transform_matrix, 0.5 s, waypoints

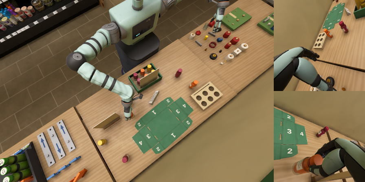R 522 -418 151, 0 0 -100, 71 -70 0, 23, tips 13 20 104, 18 56 106, 4 55 105. L 372 420 243, 1 0 -100, -82 57 -1, 81, tips 13 10 103, 18 -89 104, 3 -90 105. Base. Camera 670 -405 956, -30 14 -95, 58 81 -6
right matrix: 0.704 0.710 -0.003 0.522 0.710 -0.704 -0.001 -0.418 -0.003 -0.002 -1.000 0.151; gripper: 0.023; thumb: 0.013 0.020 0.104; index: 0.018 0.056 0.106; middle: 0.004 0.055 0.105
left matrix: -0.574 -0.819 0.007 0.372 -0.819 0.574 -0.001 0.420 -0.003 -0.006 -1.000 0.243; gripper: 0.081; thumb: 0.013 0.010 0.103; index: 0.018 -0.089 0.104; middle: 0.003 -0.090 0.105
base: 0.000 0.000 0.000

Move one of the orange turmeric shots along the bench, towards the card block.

right matrix: 0.705 0.709 -0.001 0.523 0.709 -0.705 -0.004 -0.422 -0.004 0.003 -1.000 0.104; gripper: 0.008; thumb: 0.015 0.038 0.099; index: 0.017 0.044 0.102; middle: 0.004 0.049 0.103
left matrix: -0.574 -0.819 0.005 0.373 -0.819 0.574 -0.002 0.420 -0.001 -0.006 -1.000 0.242
